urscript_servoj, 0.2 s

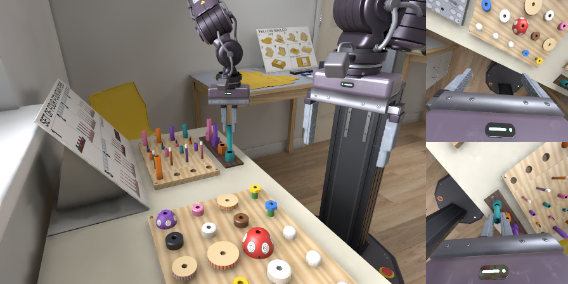R joints 64 53 -115 109 -48 -28 100, 308 -221 832, 0 0 -100, 62 -78 0, 14. L joints -4 -6 -4 106 -26 -104 29, 420 143 928, 0 0 -100, 0 -100 0, 110. Torso joints 875. Camera 856 304 1133, -61 -67 -42, -73 69 -3
servoj([1.1184, 0.9210, -2.0135, 1.8946, -0.8461, -0.4954, 1.7481]) # right
rq_move(223) # right
servoj([-0.0636, -0.1021, -0.0714, 1.8489, -0.4561, -1.8155, 0.5094]) # left
rq_move(0) # left
set_torso([0.875])

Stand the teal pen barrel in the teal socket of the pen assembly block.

servoj([1.0964, 0.9050, -2.0172, 1.8608, -0.8181, -0.4947, 1.7283]) # right
rq_move(255) # right
